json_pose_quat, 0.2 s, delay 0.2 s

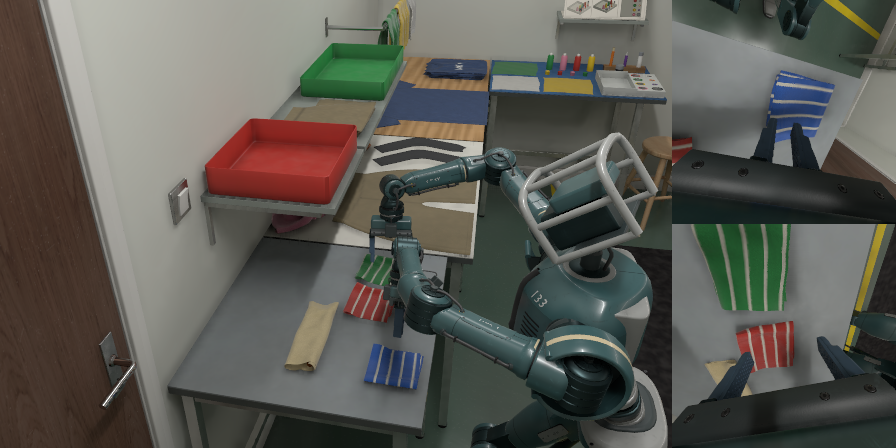R 489 -324 116, -3 20 -98, -99 -14 0, 89. L 424 -72 68, 0 45 -89, -1 89 45, 21. Base. Camera 261 1128 1095, 22 -83 -51, -97 -24 -3
{"right": {"position": [0.489, -0.324, 0.116], "rotation": [0.069, -0.752, 0.651, 0.077], "gripper": 0.089}, "left": {"position": [0.424, -0.072, 0.068], "rotation": [0.000, 0.004, -0.973, -0.230], "gripper": 0.021}, "base": [0.000, 0.000, 0.000]}

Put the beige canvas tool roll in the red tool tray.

{"left": {"position": [0.424, -0.074, 0.075], "rotation": [0.001, 0.004, -0.976, -0.216]}}
